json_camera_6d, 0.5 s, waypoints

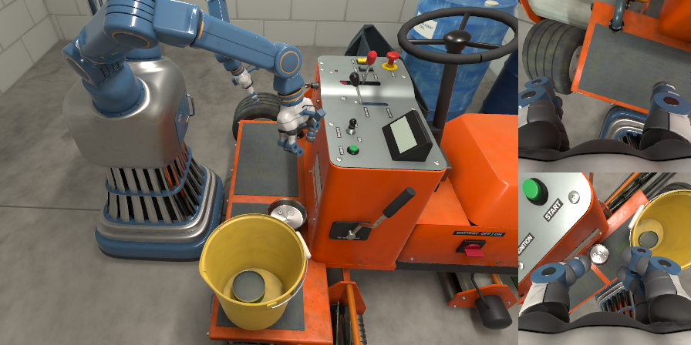R 111 -81 880, 28 77 57, -72 56 -40, 33, tips 0 -29 116, 16 28 117, -15 27 117. L -33 -358 1501, 45 52 73, 29 68 -67, 115, tips 0 72 116, 15 -71 117, -15 -70 117. Camera 1073, 0 -70 -71
{"right": {"position": [0.111, -0.081, 0.880], "rotation": [0.629, 0.298, -0.718, -0.724, 0.561, -0.401], "gripper": 0.033, "thumb": [0.000, -0.029, 0.116], "index": [0.016, 0.028, 0.117], "middle": [-0.015, 0.027, 0.117]}, "left": {"position": [-0.033, -0.358, 1.501], "rotation": [0.846, -0.511, -0.150, 0.292, 0.681, -0.671], "gripper": 0.115, "thumb": [0.000, 0.072, 0.116], "index": [0.015, -0.071, 0.117], "middle": [-0.015, -0.070, 0.117]}}

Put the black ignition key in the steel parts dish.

{"right": {"position": [0.194, -0.162, 0.894], "rotation": [0.557, 0.257, -0.790, -0.746, 0.572, -0.340], "gripper": 0.020, "thumb": [0.000, -0.020, 0.114], "index": [0.016, 0.020, 0.115], "middle": [-0.015, 0.020, 0.115]}, "left": {"position": [-0.033, -0.358, 1.501], "rotation": [0.852, -0.500, -0.155, 0.278, 0.684, -0.675], "gripper": 0.115, "thumb": [0.000, 0.071, 0.116], "index": [0.015, -0.071, 0.117], "middle": [-0.015, -0.070, 0.117]}}
